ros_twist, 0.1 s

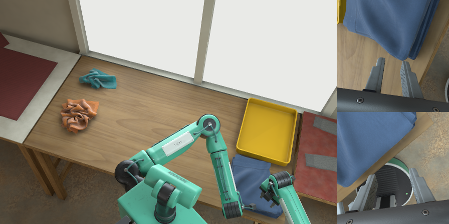R 530 -186 190, -1 0 -100, -1 -100 0, 50. L 440 -56 132, 53 34 -77, -63 -45 -63, 25. Base. Camera -290 -355 1780, 41 43 -81, 75 -66 3

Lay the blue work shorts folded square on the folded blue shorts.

right_twist: {linear: {x: 0.000, y: 0.000, z: 0.000}, angular: {x: 0.00, y: 0.00, z: 0.00}}
right_gripper: {position: 0.050}
left_twist: {linear: {x: 0.103, y: 0.065, z: 0.014}, angular: {x: -0.38, y: 0.22, z: 0.38}}
left_gripper: {position: 0.028}
cmd_vel: {linear: {x: 0.000, y: 0.000}, angular: {z: 0.00}}
